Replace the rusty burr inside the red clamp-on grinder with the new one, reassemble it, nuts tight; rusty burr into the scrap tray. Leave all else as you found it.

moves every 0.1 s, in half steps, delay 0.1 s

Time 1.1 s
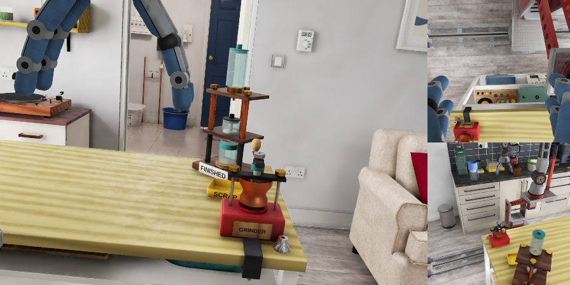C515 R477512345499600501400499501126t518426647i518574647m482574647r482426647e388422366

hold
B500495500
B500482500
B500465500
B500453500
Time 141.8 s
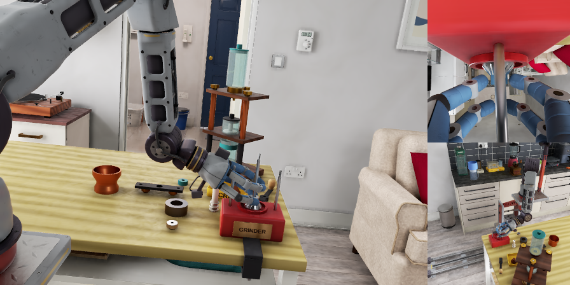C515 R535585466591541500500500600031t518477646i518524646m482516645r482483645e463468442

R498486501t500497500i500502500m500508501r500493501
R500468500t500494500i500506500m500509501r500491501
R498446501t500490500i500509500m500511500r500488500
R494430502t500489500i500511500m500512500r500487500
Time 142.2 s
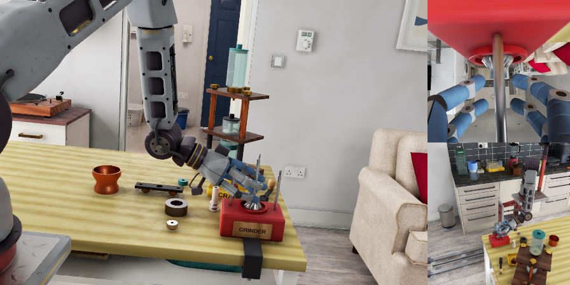C515 R535580466591541500500500600038t518473646i518527646m482526646r482474646e461463439

R484416504t500489500i500512500m500512500r500487500
R477414506t500490500i500510500m500511500r500489500
R464426511
R452446515
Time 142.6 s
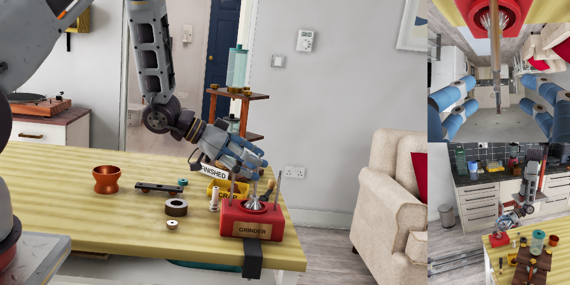C515 R531564467591541500500500600064t518460646i518540647m482539646r482460646e452451430

R441464519t500499500
R432482522499500503500
R417502528
R405520532
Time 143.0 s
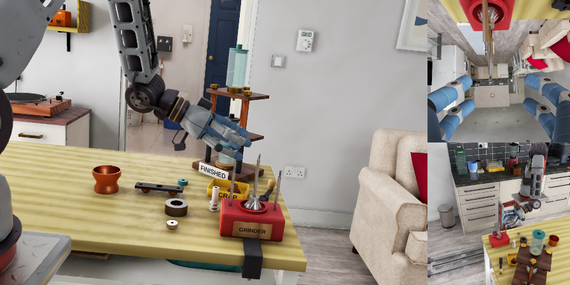C515 R518557471591542500500500600067t518458646i518541646m482542646r482458646e442447430

R401538533
R407552531
R418568527
R432580524
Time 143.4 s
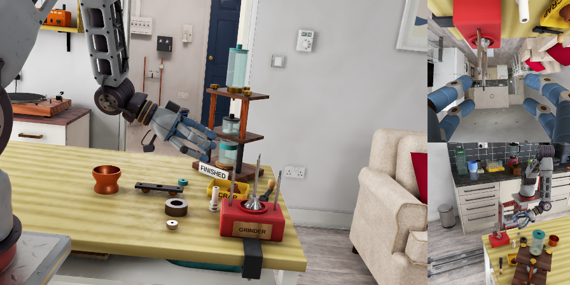C515 R500564477591542500500500600068t518458646i518541646m482542646r482458646e434452438

R449588518501502502500
R464590513
R477584508
R487574505
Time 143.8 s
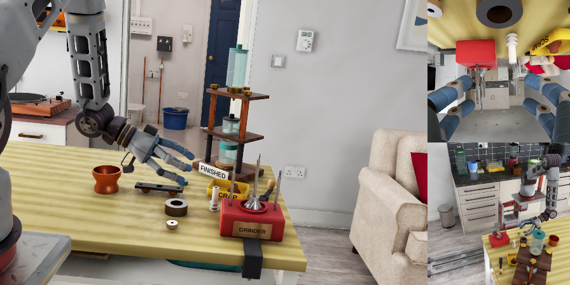C515 R488584481591542499501500600068t518458646i518541646m482542646r482458646e427469453

R494558502
R498544501
R500528500
R500514500
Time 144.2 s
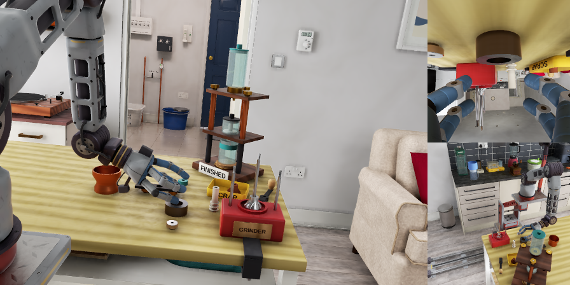C515 R487595481591542499501500600068t518458646i518541646m482542646r482458646e427477458

R500504500
hold
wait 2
R500506500
R503514501
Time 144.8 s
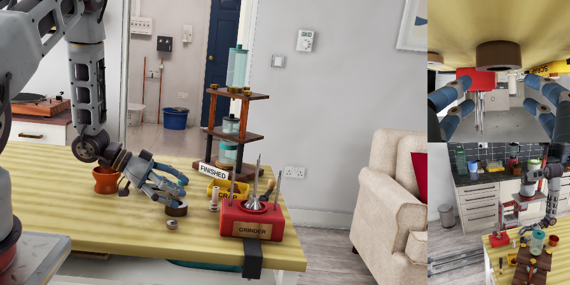C515 R487596481591542499501500600068t518458646i518541646m482542646r482458646e427478459

R503522501
R500526500t500502500i500498500m500498500r500502500
R500522500t500505500i500495500m500495500r500505500
R500514500t500509500i500491500m500491500r500509500
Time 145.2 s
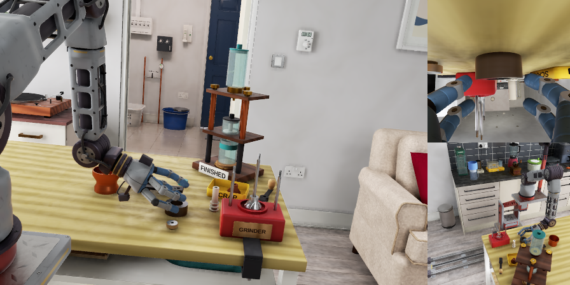C515 R488600481591542499501500600067t518458646i518541646m482542646r482458646e428481460

R500508500t500511500i500489500m500489500r500511500
Rt500501500i500499500m500499500r500501500
Rt500503499i500493499m500495499r500505499
Rt500510497i500483496m500488497r500512497
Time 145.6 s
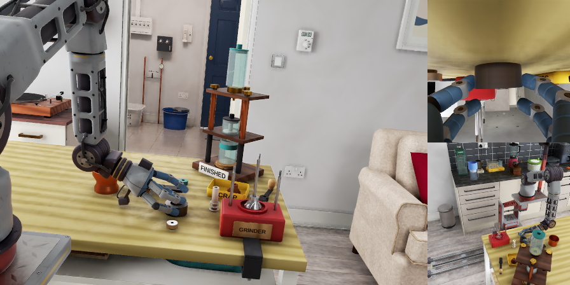C515 R487602481591542499501500600055t518465647i518536647m482533646r482467646e428483461

Rt500516496i500476494m500479495r500521495
hold
Rt500520496i500473493m500485496r500515496
Ri500473493r500508498
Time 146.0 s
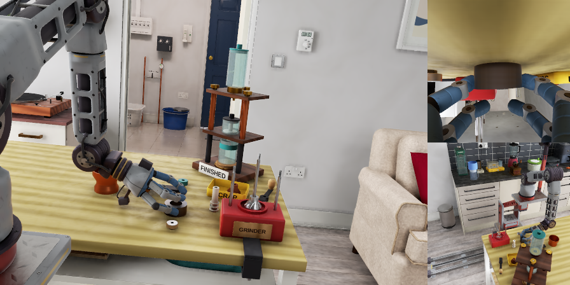C515 R487602481591542499501500600053t518466646i518535646m482515642r482485642e428483461

Rm500495499
Ri500472493m500499500r500501500
hold
hold
R500490500
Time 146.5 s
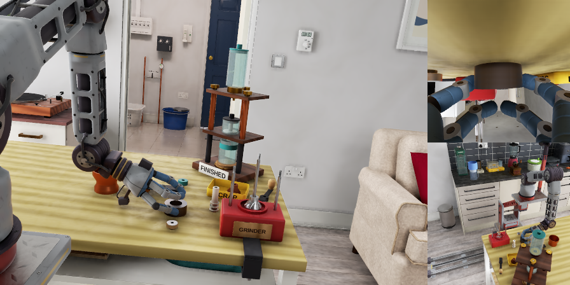C515 R487602481591542499501500600052t518466646i518535646m482509641r482490641e428483461

R500478500
R502458499
R504440499
R508424497
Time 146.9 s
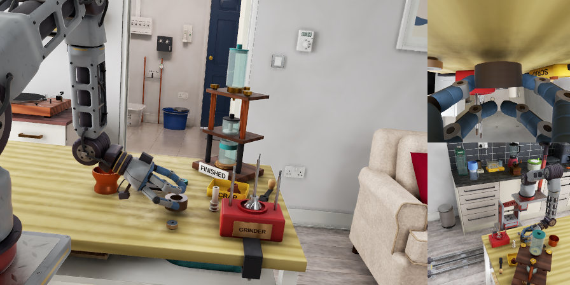C515 R488594481591542499501500600052t518466646i518535646m482509641r482490641e428476458

R512418493
R521418493
R528420490
R535424490
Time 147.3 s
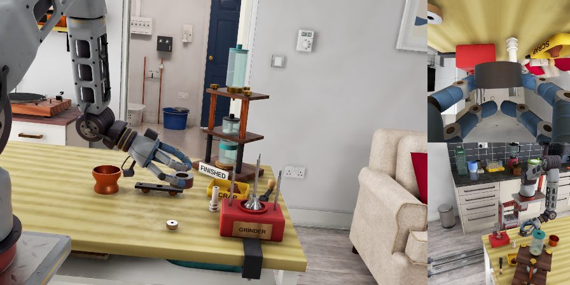C515 R492578480591542499501500600052t518466646i518535646m482509641r482490641e430462448

R541426485
R548432485
R555436480
R559444481
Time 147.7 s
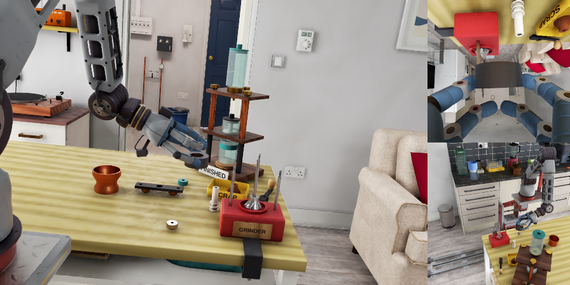C515 R501564477591542499501500600052t518466646i518535646m482509641r482490641e435451437

R563448480
R567452478
R568454476
R570458477
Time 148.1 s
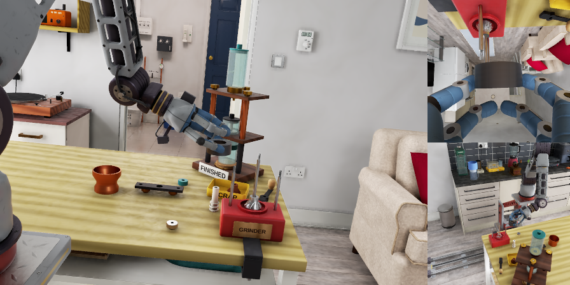C515 R515554472591542499501500600052t518466646i518535646m482509641r482490641e441445428

R568460478499498498500
R565462479
R555468480
R546480486
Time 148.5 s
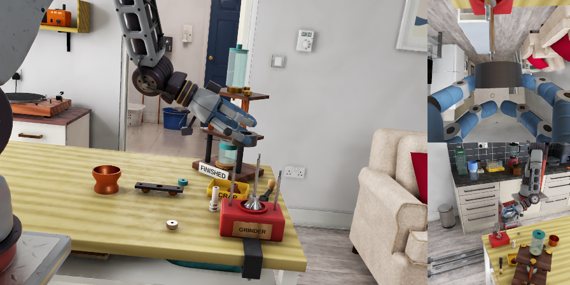C515 R528546468591542500500500600052t518466646i518535646m482509641r482490641e446441420

R536496489
R525518493
R515534495
R508550497
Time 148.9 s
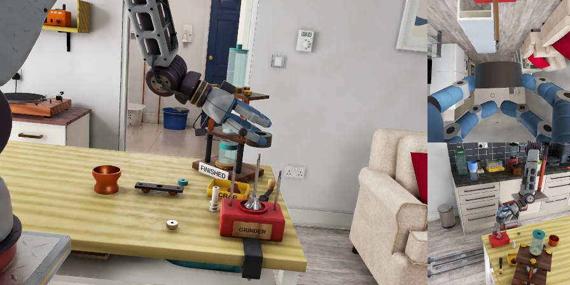C515 R534549466591542500500500600052t518466646i518535646m482509641r482490641e450443421

R502560499
R498568501
R498568501
R500568500
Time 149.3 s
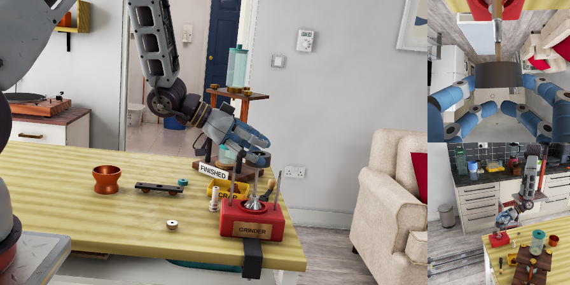C515 R535562466591542500500500600052t518466646i518535646m482509641r482490641e455451429

R500568500501500502500
R500566500
R500560500
R500552500
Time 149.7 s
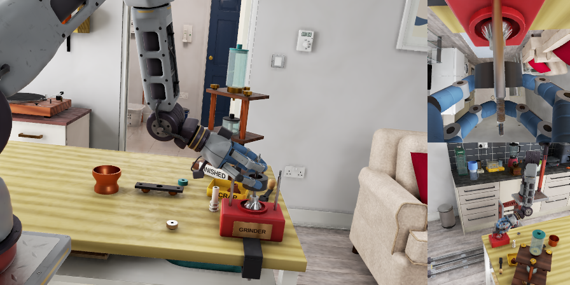C515 R535576466591542500501500600052t518466646i518535646m482509641r482490641e460461437

R500542500
R498530501
R498520501
hold
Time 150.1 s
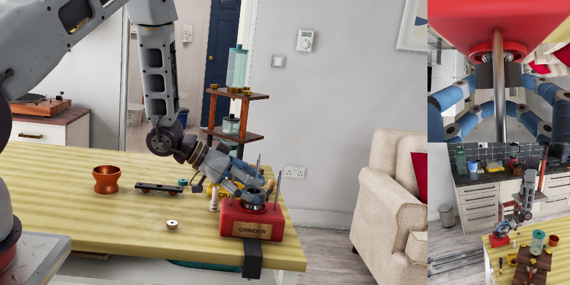C515 R534583466591542500501500600052t518466646i518535646m482509641r482490641e462466440

R500502500
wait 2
R502500499
R503502501
R503506501
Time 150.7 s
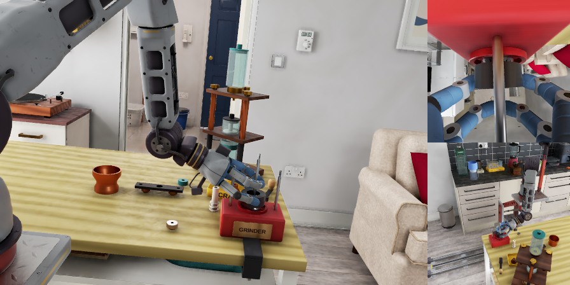C515 R535584466591542500500500600052t518466646i518535646m482509641r482490641e462467441

R501508502
R500508500
R500508500
R500508500
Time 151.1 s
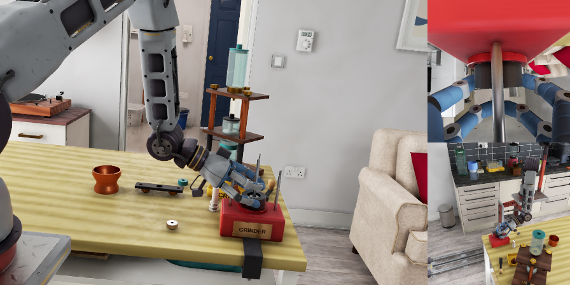C515 R535585466591542500500500600052t518466646i518535646m482509641r482490641e463468441

R500510500
hold
hold
R499500498
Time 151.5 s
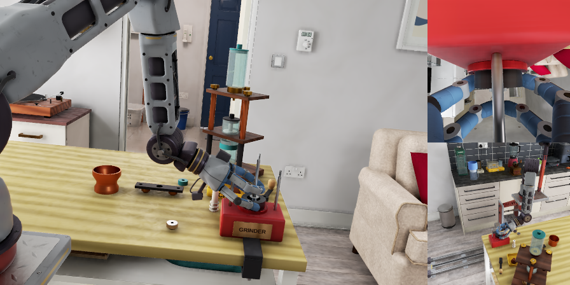C515 R535587466591542500500500600052t518466646i518535646m482509641r482490641e463469442

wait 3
Rt500515497i500479496
R500498500t500505499i500493499
Rt500499500i500500501
Ri500501500m500501500r500499500
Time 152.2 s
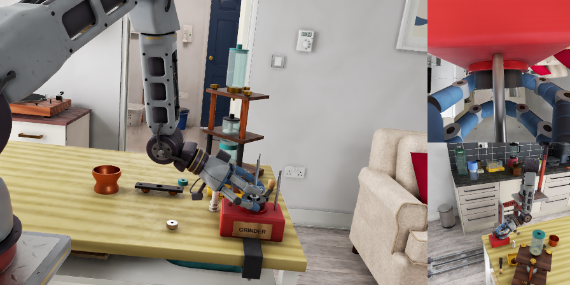C515 R535587466591542500500500600055t518465646i518536647m482509641r482490641e463469442

Rt500499500m500502500r500498500
Ri500500499
Rt500497500i500502500m500504501r500496501
Rt500493500i500506500m500512503r500488503
Rt500490500i500510500m500522505r500478505
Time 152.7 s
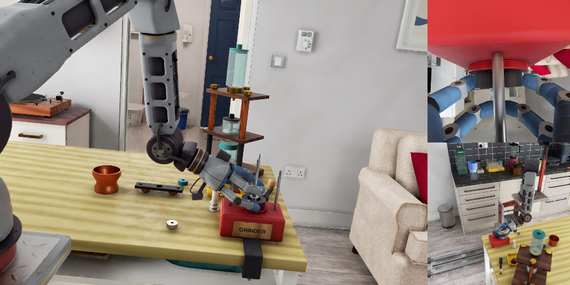C515 R535587466591542500500500600061t518462647i518539647m482514642r482486642e463469442

Rt500493500i500508500m500525505r500475505
Rt500497500i500504500m500520503r500480503
R500498500t500501500i500499500m500512501r500488501
R500486500t500502500m500506500
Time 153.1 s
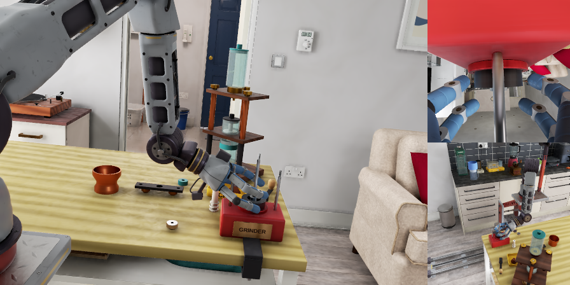C515 R535587466591542500500500600075t518455647i518546647m482537646r482462646e463469442

R500470500500498500500t500503500i500497500m500503500r500497500
R500454500501488502500i500497500m500502500
R501446497500476506500
R501440496499470509500
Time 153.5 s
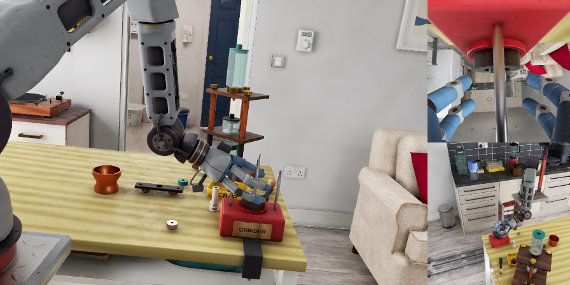C515 R535578466589544507492500600069t518458647i518543647m482541646r482459646e462461435

R499440498497468510500
R498440501496466512500
R496440501497464514500
R495440504497464514500
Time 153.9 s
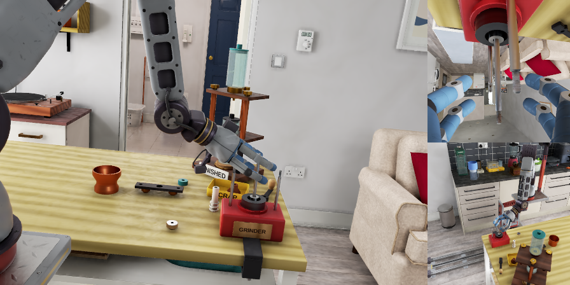C515 R534566467581552527468500595069t518458647i518542647m482542646r482459646e460446420

R494442506494466513500t500502500i500498500m500498500r500502500
R493444509490466514500t500505500i500495500m500495500r500505500
R490444514491466516500t500509500i500491500m500491500r500509500
R485450523489468517500t500511500i500489500m500489500r500511500
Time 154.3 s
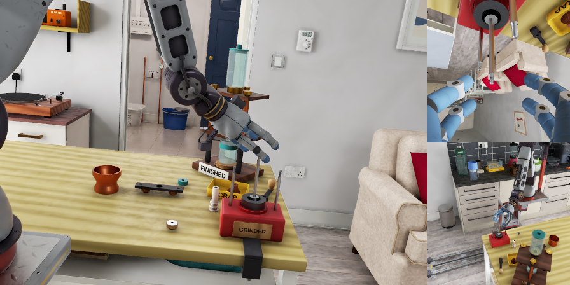C515 R532555469567561542446500584060t518462647i518538647m482538646r482462646e455436405

R478458527487470517500t500511500i500488500m500488500r500512500
R472472535485472518500t500511500i500488500m500488500r500512500
R471486538485476518500t500502500i500498500m500499500r500501500
R469504545483478517500t500506498i500492498m500492498r500508498
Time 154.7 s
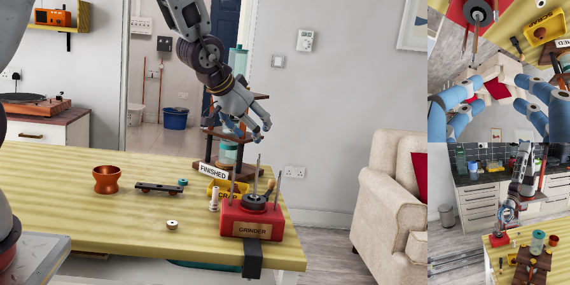C515 R527549476549573547431500572035t518475647i518526647m482525646r482475646e451433400

R469516543483480517500t500501500i500499500m500499500r500501500
R469526543481482518500t500505500i500495500m500496500r500504500
R472530540481486518500t500501501i500500501m500500501r500500501
R475538537478488516500t500506499i500491498m500491498r500509498
